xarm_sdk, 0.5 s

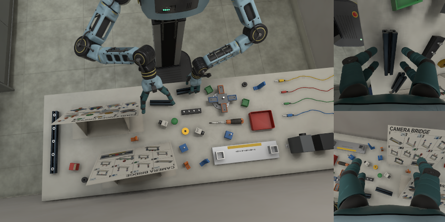R 540 -151 391, 70 11 -71, 15 -99 0, 112, tips 19 -66 131, 19 66 131, -19 66 131, -19 -66 131. L 370 70 49, 17 -12 -98, 99 6 16, 50, tips 19 33 131, 19 -33 131, -19 -33 131, -19 33 131. Base. Camera 795 -156 1315, -23 4 -97, 15 99 1
right.set_servo_cartesian([539.8, -150.8, 391.0, 179.8, -45.0, 8.9])
right.set_gripper_position(850)
right.move_thumb(18.6, -65.9, 131.1)
right.move_index(18.6, 65.9, 131.1)
right.move_middle(-18.6, 66.0, 131.1)
right.move_ring(-18.6, -65.9, 131.1)
left.set_servo_cartesian([370.0, 70.1, 49.4, 170.6, 7.1, 92.2])
left.set_gripper_position(379)
left.move_thumb(18.6, 32.9, 131.3)
left.move_index(18.6, -33.1, 131.4)
left.move_middle(-18.6, -33.1, 131.4)
left.move_ring(-18.6, 33.4, 131.4)
base.move(0.0, 0.0, 0.0)

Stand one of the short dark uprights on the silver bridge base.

right.set_servo_cartesian([539.4, -151.1, 391.1, 179.7, -45.0, 9.0])
right.move_thumb(18.6, -65.8, 131.2)
right.move_index(18.6, 65.7, 131.2)
right.move_middle(-18.6, 65.7, 131.2)
right.move_ring(-18.6, -65.7, 131.2)
left.set_servo_cartesian([373.9, 66.3, 19.1, 170.6, 7.2, 92.3])
left.set_gripper_position(236)
left.move_thumb(18.6, 22.8, 131.3)
left.move_index(18.6, -22.9, 131.5)
left.move_middle(-18.6, -22.9, 131.5)
left.move_ring(-18.6, 23.2, 131.5)
